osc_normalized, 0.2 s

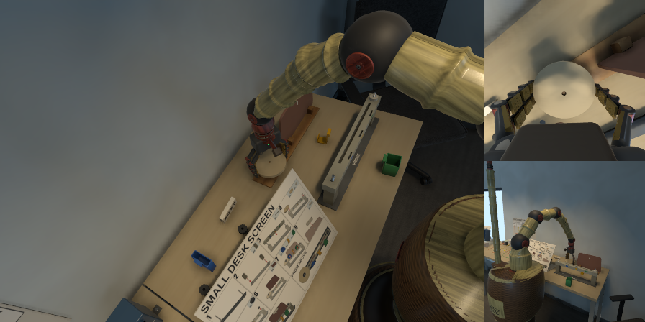R 683 -99 38, 0 0 -100, -49 -87 0, 117. Base. Camera 306 396 929, 43 -42 -80, -83 -52 -18

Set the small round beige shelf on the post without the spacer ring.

[0.004, 0.003, 0.078, 0.000, 0.000, 0.000, -0.64, 0.000, 0.000, 0.000]
